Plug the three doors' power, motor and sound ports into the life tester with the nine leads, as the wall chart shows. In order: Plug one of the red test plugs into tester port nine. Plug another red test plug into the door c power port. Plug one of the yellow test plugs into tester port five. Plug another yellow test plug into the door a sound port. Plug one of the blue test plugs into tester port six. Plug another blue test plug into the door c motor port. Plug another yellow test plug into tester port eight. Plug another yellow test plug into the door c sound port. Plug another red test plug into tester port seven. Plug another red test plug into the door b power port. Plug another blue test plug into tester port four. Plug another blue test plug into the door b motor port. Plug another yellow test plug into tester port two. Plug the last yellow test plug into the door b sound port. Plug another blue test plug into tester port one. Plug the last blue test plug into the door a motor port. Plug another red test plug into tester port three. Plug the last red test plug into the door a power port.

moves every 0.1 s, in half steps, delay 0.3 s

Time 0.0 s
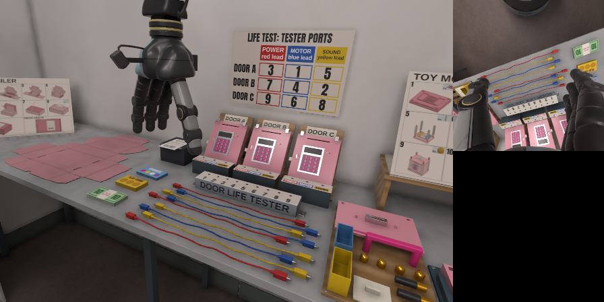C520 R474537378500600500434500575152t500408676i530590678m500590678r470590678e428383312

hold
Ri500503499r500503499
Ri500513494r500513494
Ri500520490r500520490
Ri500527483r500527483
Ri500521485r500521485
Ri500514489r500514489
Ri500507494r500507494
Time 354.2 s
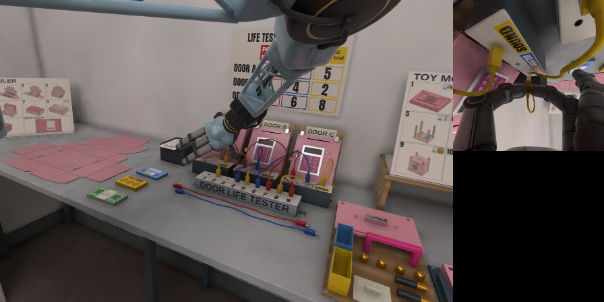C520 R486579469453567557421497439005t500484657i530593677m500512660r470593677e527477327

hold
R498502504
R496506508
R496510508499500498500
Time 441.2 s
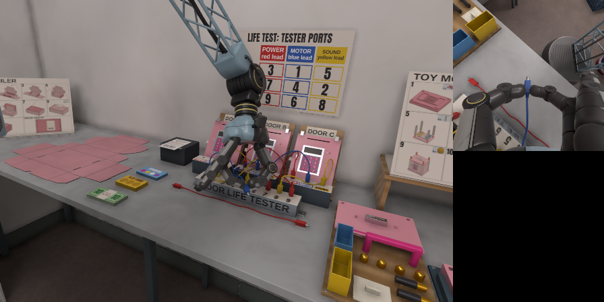C520 R517567389501586448403488478006t500483657i530607671m500512660r470607671e447421378

R490408553532496509500t500509495m500486492e504422432
R486414561532496509500t500511493m500483490e504432436
R482420566532496509500t500512492m500481488e506442442
R479426571533496510500t500514491m500479486e507452447
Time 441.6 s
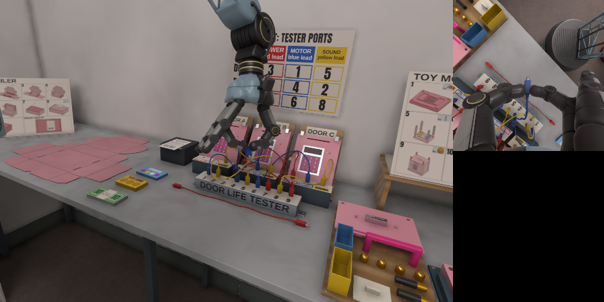C520 R516546398499595470404490472006t500483657i530607671m500512660r470607671e447401363

R475436577533496510500t500515491m500478486e509464456
R472442582533496510500e511472462
R468452587533496510500m500476485e515482471
R468462590534494512500t500516490e519490478
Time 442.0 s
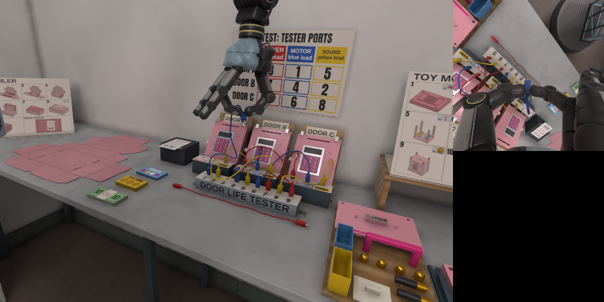C520 R512529413494600493406492467005t500483657i530607671m500512660r470607671e448391352

R465478592532494513500e523500487
R463490593532494513500e529508495
R468504584528496511500
R475516567524496509500
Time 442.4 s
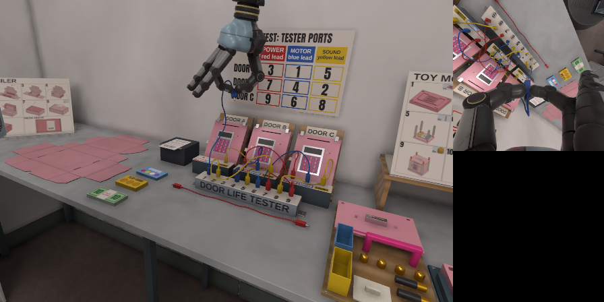C520 R505520433486598516408493462005t500484657i530607671m500512660r470607671e451388348

R480524556522496509500e558518491
R483528548520496507500e580522477
R491532534519498508500e591528471
R493538528516498508500e593534470
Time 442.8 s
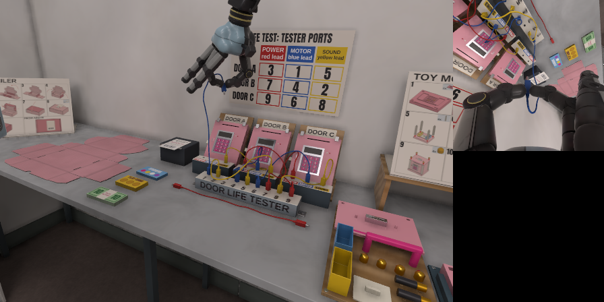C520 R499521450479592533410494458005t500484657i530607671m500512660r470607671e459392348

R494540525516498508500e595540470
R493542523516498508500e595548470
R496550518516496508500e605560466
R498556511516496508500e611574461
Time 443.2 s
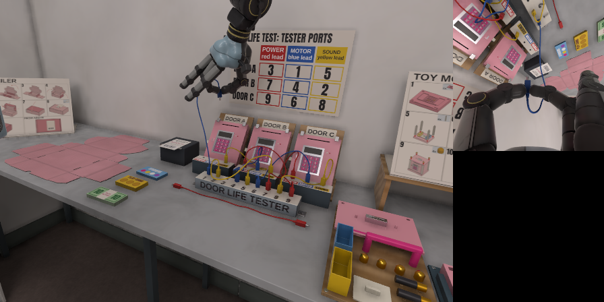C520 R496527458474587543411495455005t500484657i530607671m500512660r470607671e477399343

R502560509517498510500e613586457
R500564507517498510500e607596459
R499572506516496508500e602608463
R500582503515496506500e595618466
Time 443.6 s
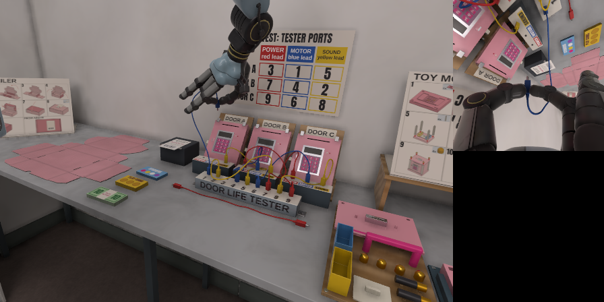C520 R495538461469580551412496452005t500484657i530607671m500512660r470607671e498413336

R501590502512498506500e583622470
R501598502508500504500e567624479
R501600502e553620487
R500594500e538604491
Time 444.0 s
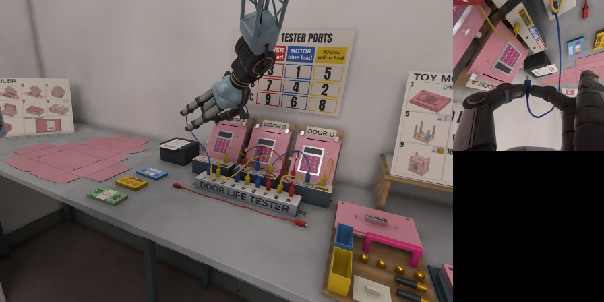C520 R495553463464573558413497450005t500484657i530607671m500512660r470607671e516435329

R499572498501500502500e525580493
R499548498t500516491m500475484e516556495
R502526499e510530493
R499510498t500514492m500477486e506518495
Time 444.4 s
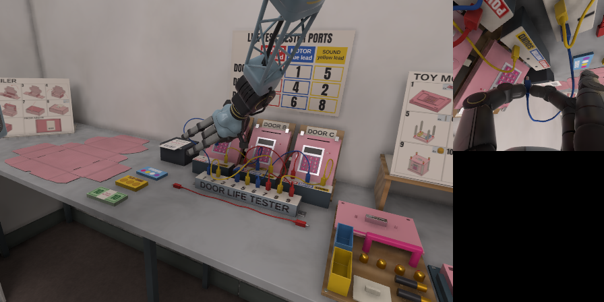C520 R495573463463571560414497450005t500484657i530607671m500512660r470607671e524457327

R497504500m500478486e504508495
Rt500512494m500481489e500500497
Rt500508496i500499500m500486493r500499501
Ri500500499m500487493
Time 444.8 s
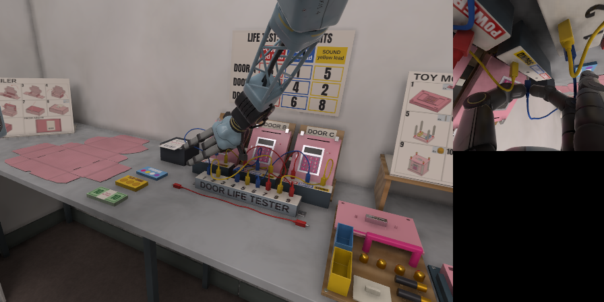C520 R495578463462571560414497450005t500484658i530607671m500512660r470607671e526462326

Rr500499500
Ri500505497r500502499
hold
hold
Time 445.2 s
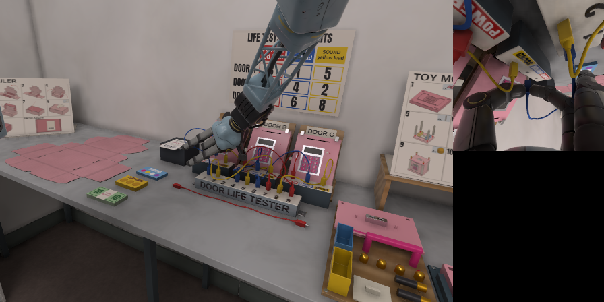C520 R495578463463571560414497450005t500483658i530602674m500512661r470605672e526462326

hold
hold
R498506504504502499500
R498512507507502500500
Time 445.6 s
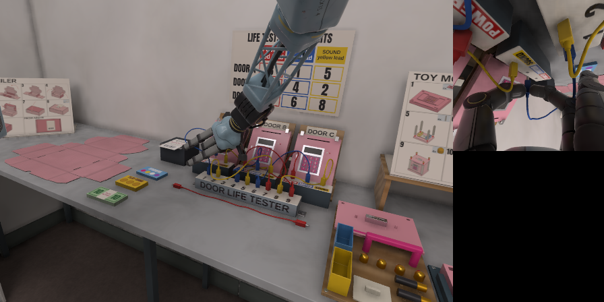C520 R495578463463571560414497450005t500483658i530607671m500512661r470606672e526462326

R498518507506500501500t500509495m500485492e512540489
R498518504504500502500t500508496m500487493e510536490
R498514501e507526492
R500510500e505520494
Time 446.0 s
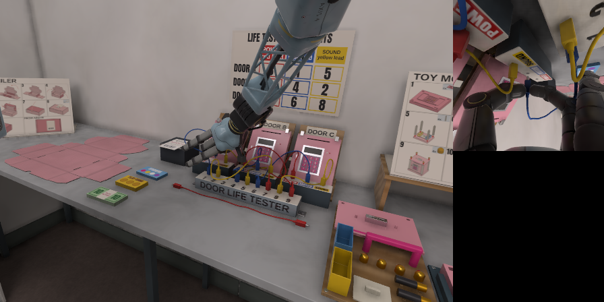C520 R495580464463569562413499450005t500483658i530607671m500512661r470606672e527466325

R502508499t500509495m500486492e504514495
Rt500510494m500483490e502506496
Rt500512493m500481488
Rt500513492m500479486
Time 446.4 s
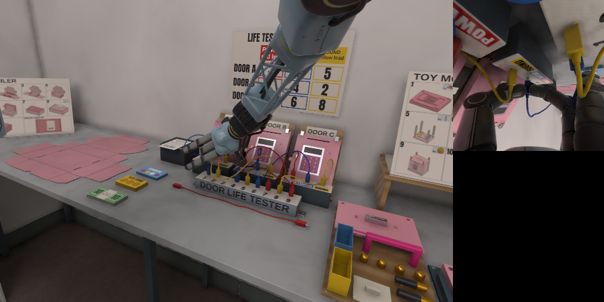C520 R494582464463568563413499450004t500484658i530607671m500511661r470606672e528470324

R501504502499500498500t500515491m500476484
R500504503495500496500t500516490m500474483
R498504504490498493500
R499510506492484493500e490504523
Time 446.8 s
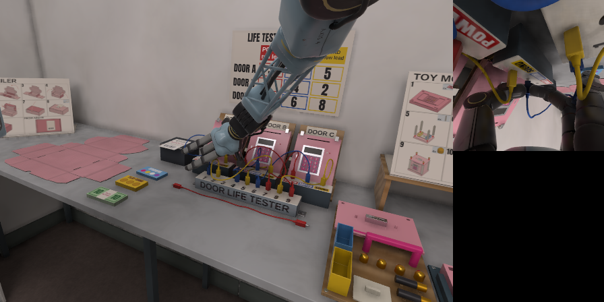C520 R494582464463568563413499450004t500484658i530607671m500511661r470606672e528470324

R502514506496476498500e506554501
R503516500498496501500e506534498
R500516500500516500500
R498516501499504498500
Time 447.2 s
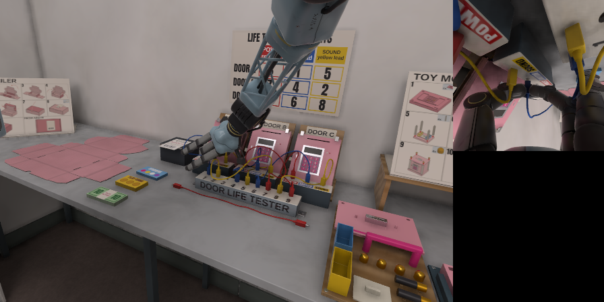C520 R494583465461572557417500444004t500484658i530608671m500511661r470606672e527471328

R501512502500484500500
R501512502500496500500
R498512501502518499500
R498512501502518499500
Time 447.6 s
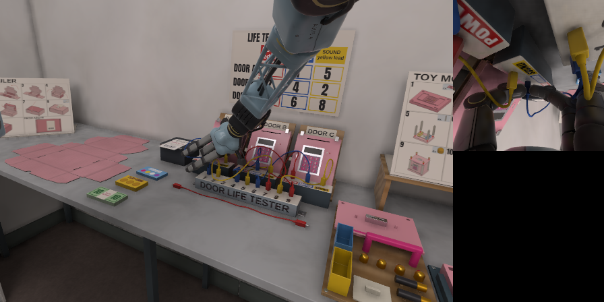C520 R494584465461573557417499445004t500484658i530608670m500512661r470606672e527472328

R498512501
R498508501
R498506501
hold
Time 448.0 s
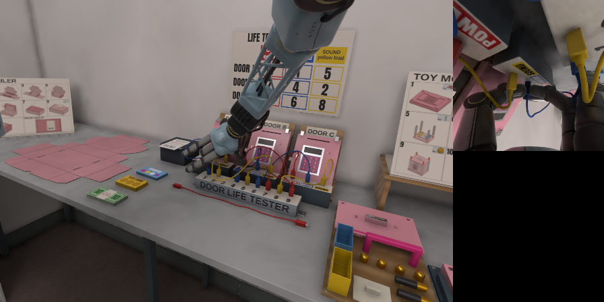C520 R494584465465572560413500450004t500484658i530608670m500512661r470606672e526468328

hold
R500500500
R500496500
hold
Rt500514492m500478486r500501499
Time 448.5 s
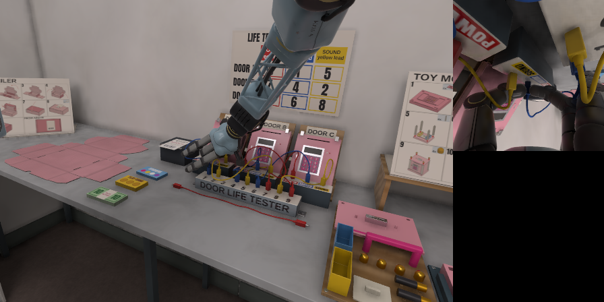C520 R494584465465572560413499450004t500484658i530608670m500512661r470606672e526468328

R501496502
Rt500516490m500476483
Rm500475482
Rt500511493i500504497m500482488r500506496
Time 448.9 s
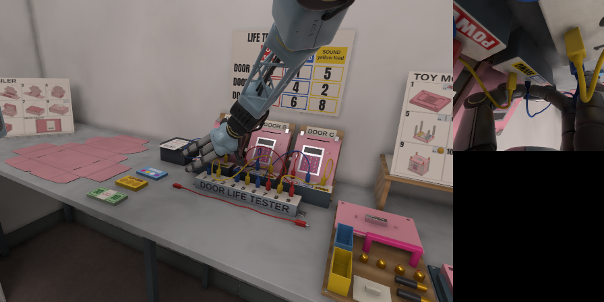C520 R494584465465572560413499450004t500484659i530608670m500511661r470605672e526467328

R500500500t500501498i500510493m500497495r500513491
Rt500493500m500508498r500520485
Rt500492501i500516487m500509499r500517487
Rt500492501m500510501
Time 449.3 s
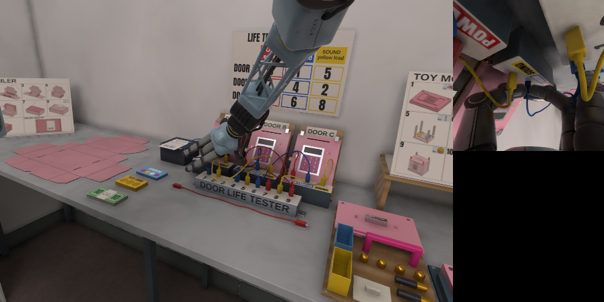C520 R494584465465572560413499450004t500484659i530609670m500512661r470603673e526467328

Rt500497500i500508493m500504501r500506495
R502496496t500499499
R504488492
R509476488496500498500r500505496
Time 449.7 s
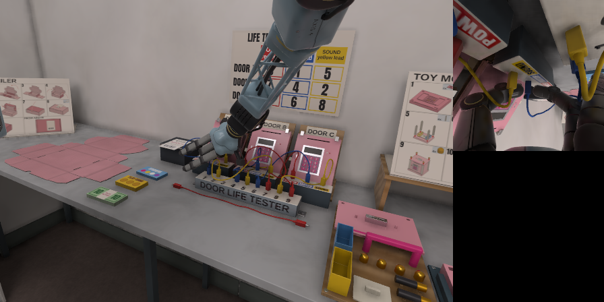C520 R494584465465572560413499450020t500477659i530624658m500521660r470617664e526467328

R509466486492500496500
R512466489484500492500r500505496
R512472493476500488500r500504496
R512478499471500485500r500503497
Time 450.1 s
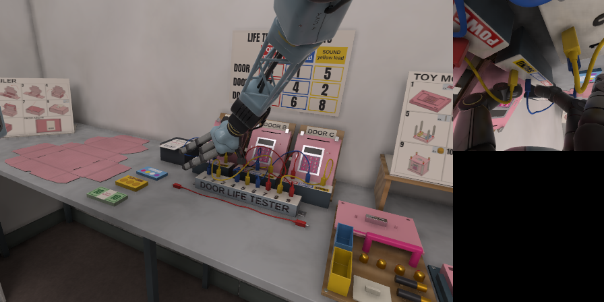C520 R496580463466574558413499450021t500477658i530625657m500521660r470619662e525461327

R511484502467500483500t500501500
R514486502464500482500
R512486503463500481500
R512484503465500481500
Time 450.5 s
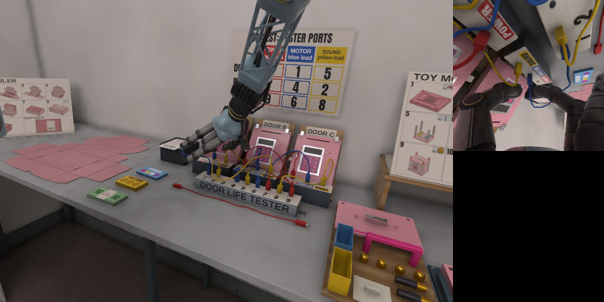C520 R498575461473585545413498450021t500477658i530625657m500521660r470624658e514444339

R511478504468498481500
R510466503474498485500
R507454502482500489500
R503456500490502493500
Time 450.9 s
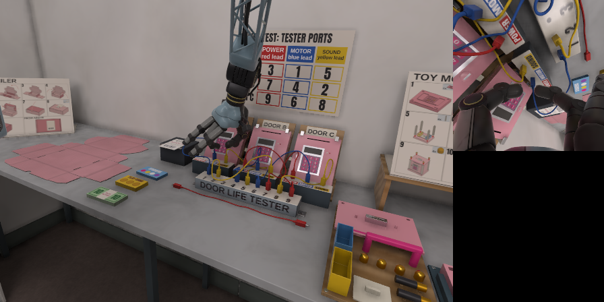C520 R502572461484596522413497450020t500478658i530625657m500521660r470624657e500437353

R502468499495500496500
R500482500
hold
hold
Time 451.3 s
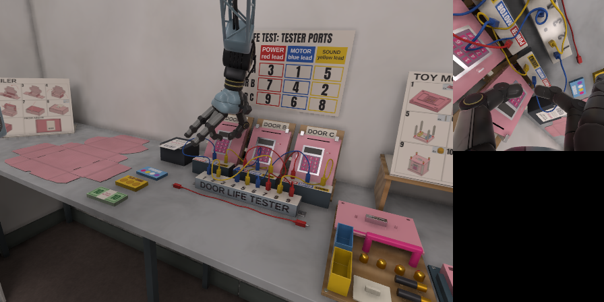C520 R503564461490599511413497451020t500478658i530625657m500521660r470625657e494432357

hold
R492500496496496498500
R480500490492492496500
R464502482485486494500
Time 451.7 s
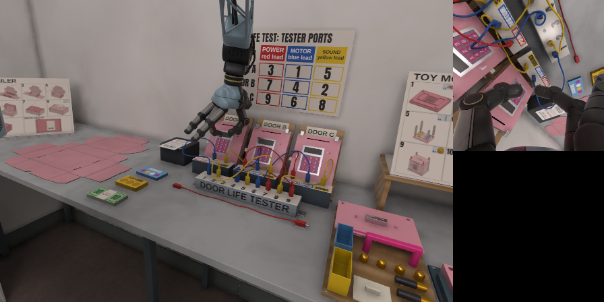C520 R503563462490599510413497450020t500478658i530625657m500521660r470625657e493432357

R453506475480480490500
R444510472478476487500
R440514470476474485500
R439516469475474484500
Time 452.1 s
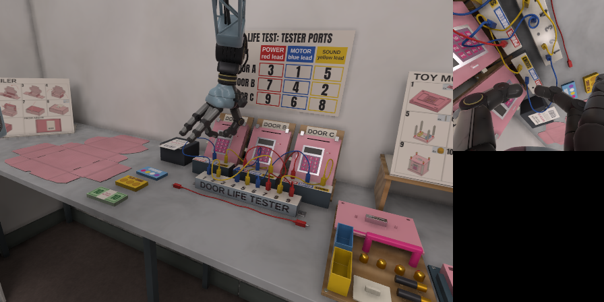C520 R496563458494600500419495442020t500478658i530625657m500521660r470625657e488430361

R439518469474474482500
R437520467475474481500
R437520467478474481500
R439522466480472480500
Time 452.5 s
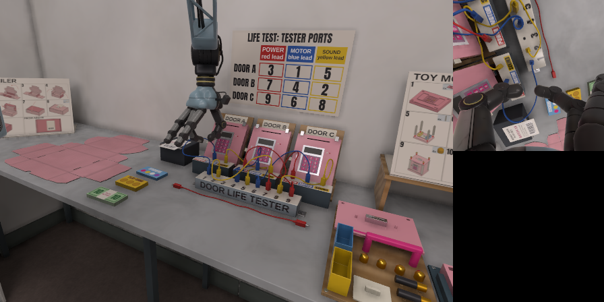C520 R484567451507598483430492429020t500478658i530625657m500521660r470625657e476429369

R440526468480472480500
R443540471481476479500
R449556473485478481500
R461574479489484486500
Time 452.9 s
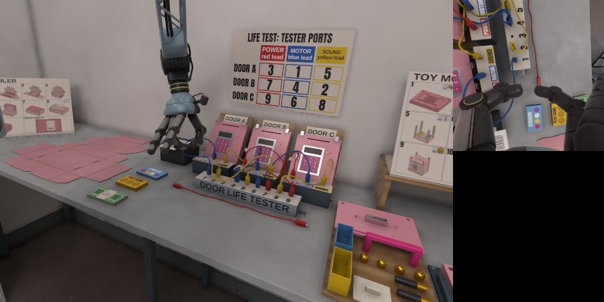C520 R471571444524593472445490417020t500478658i530625657m500521660r470625657e463429377

R475578487493488490500
R484566492495492494500
R491542494
R496520498
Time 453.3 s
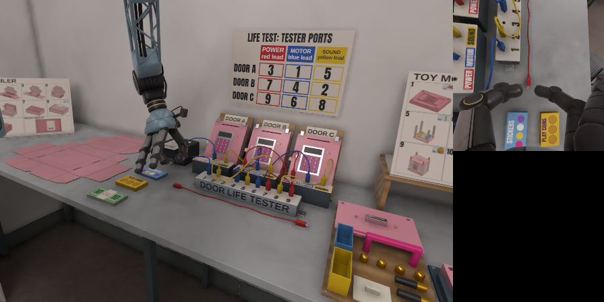C520 R463585440538587468455487412020t500478658i530625657m500521660r470625657e452438385

hold
R500500500500500500500
hold
hold
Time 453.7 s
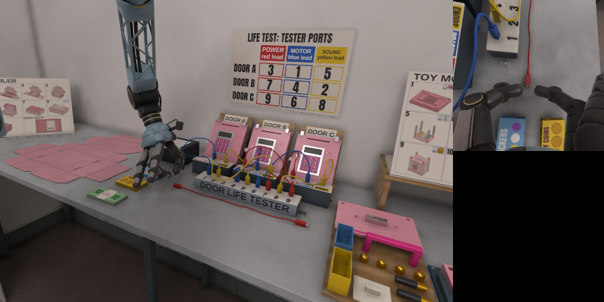C520 R462592439540586468456487411020t500478658i530625657m500521660r470625657e450443387

hold
R505510494
R512522489
R515532486501500502500
R512534489
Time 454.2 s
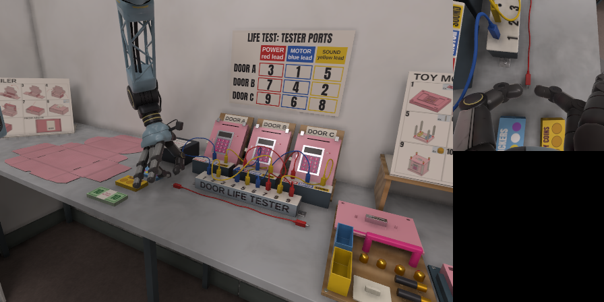C520 R462592439540586468456487411020t500478658i530625657m500521660r470625657e450443388

R506526491
R502516496
hold
hold
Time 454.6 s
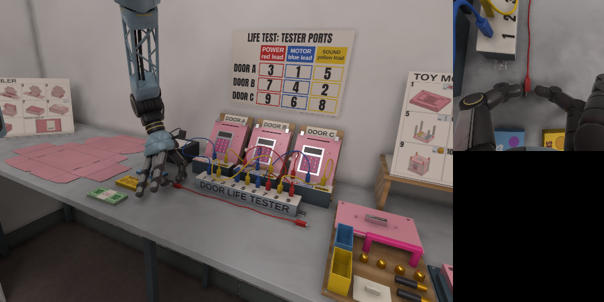C520 R464599436539586468456487411020t500478658i530625657m500521660r470625657e452447388

R500502500499498498500t500501501m500498500
Rt500504501m500495500
R500502500m500495500
Rt500504500m500495500
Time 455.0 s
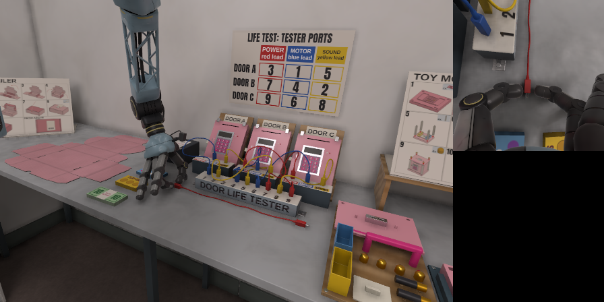C520 R465599436540586468456488411019t500478657i530625657m500520660r470625657e451447388

Rt500503500m500495500
R499502498t500503500m500495500
Rt500500499i500499500m500496498r500499501
Rt500506496i500496503m500487492r500494505
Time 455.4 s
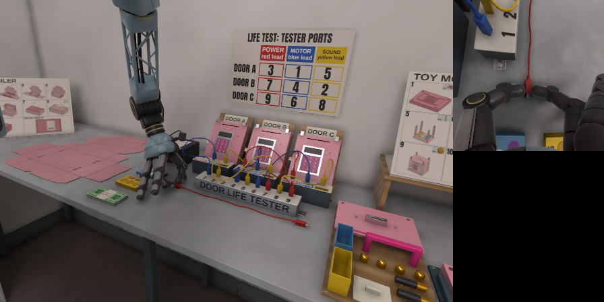C520 R465599437540586468457488411009t500483658i530625657m500514661r470625657e451447389

R500492500t500511493i500493506m500479486r500493506
R500480500t500512493i500492506r500492506
R494468495502498499500i500492506m500482490r500492506
R485464486500494500500t500509496i500492506m500487494r500492506
R463472468499488498500t500507497i500492505m500490495r500492505
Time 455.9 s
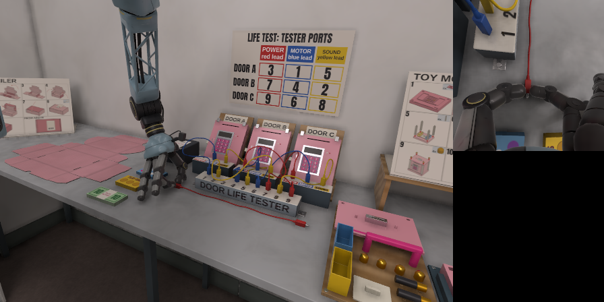C520 R464598437540586468457487411005t500483657i530620661m500512659r470619662e451446388

R447488453500484500500i500492505r500492505
R438502444500482500500i500492505m500489494r500492505
R443512448498482501500i500492505r500492505
R461524465498488501500i500492504m500490494r500492504
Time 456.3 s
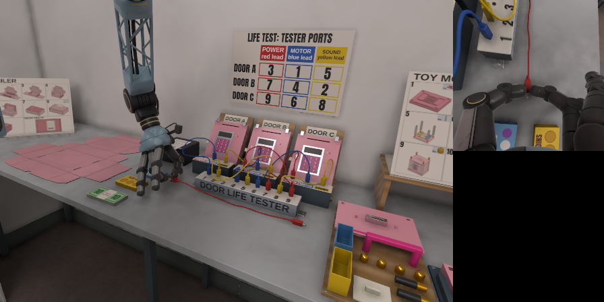C520 R459593432543586471462488408005t500483657i530609668m500512660r470609669e447437386

R477532480i500492504r500494503
R493526490500498500500i500493503r500495502
R498516497t500508496i500496502m500489494r500496502
Rt500509495m500486491
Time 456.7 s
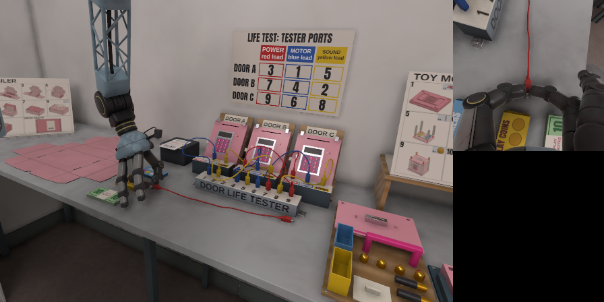C520 R449596423545586476473488405005t500483657i530600674m500512660r470599674e441436387

Rt500510494m500483490
Rt500512493m500481488
Rt500513492m500479486
Rt500511494m500483490r500497502
